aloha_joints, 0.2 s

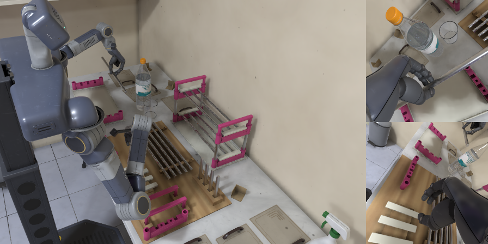R joints 46 32 -86 118 52 -81 -24, 314 9 913, 0 2 -100, 13 99 2, 27, tips 15 26 124, 24 68 125, 6 68 125, -10 40 66, -21 39 59. L joints 78 73 -66 73 70 -92 -15, 431 520 991, -38 2 -92, -92 5 38, 9, tips 15 -33 124, 24 -57 126, 7 -57 126, -10 -43 56, -22 -42 51. Torso joints 609. Base. Camera -73 -994 1868, 43 67 -61, 86 -50 6
[1.362, 1.276, -1.154, 1.271, 1.219, -1.613, -0.255, 0.09, 0.015, -0.033, 0.124, 0.024, -0.057, 0.126, 0.007, -0.057, 0.126, -0.010, -0.043, 0.056, -0.022, -0.042, 0.051, 0.801, 0.558, -1.497, 2.059, 0.903, -1.410, -0.411, 0.28, 0.015, 0.026, 0.124, 0.024, 0.068, 0.125, 0.006, 0.068, 0.125, -0.010, 0.040, 0.066, -0.021, 0.039, 0.059, 0.609, 0.000, 0.000, 0.000]

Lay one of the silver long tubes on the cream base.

[1.395, 1.202, -1.182, 1.192, 1.169, -1.531, -0.375, 0.00, 0.016, -0.043, 0.122, 0.023, -0.052, 0.124, 0.006, -0.053, 0.124, -0.011, -0.043, 0.056, -0.021, -0.042, 0.051, 0.802, 0.558, -1.497, 2.059, 0.903, -1.410, -0.411, 0.29, 0.016, 0.026, 0.124, 0.024, 0.068, 0.125, 0.007, 0.068, 0.125, -0.010, 0.040, 0.066, -0.022, 0.039, 0.059, 0.609, 0.000, 0.000, 0.000]
